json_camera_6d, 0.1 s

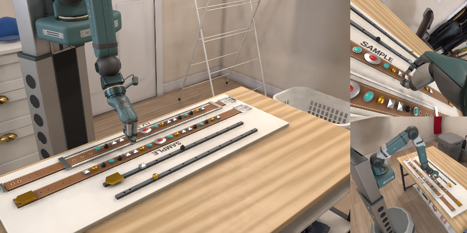R -142 69 1138, 0 89 46, 47 41 -79, 9, tips 15 30 124, 16 64 125, 6 43 71. Base. Camera 1382, 0 -88 -47
{"arm": {"position": [-0.142, 0.069, 1.138], "rotation": [0.885, -0.213, 0.414, 0.466, 0.408, -0.785], "gripper": 0.009, "thumb": [0.015, 0.030, 0.124], "index": [0.016, 0.064, 0.125], "middle": [0.006, 0.043, 0.071]}, "base": [0.000, 0.000, 0.000]}

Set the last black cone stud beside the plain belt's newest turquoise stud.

{"arm": {"position": [-0.089, 0.067, 1.139], "rotation": [0.841, -0.255, 0.477, 0.541, 0.384, -0.748], "gripper": 0.012, "thumb": [0.015, 0.028, 0.125], "index": [0.016, 0.067, 0.125], "middle": [0.006, 0.044, 0.073]}, "base": [0.000, 0.000, 0.000]}
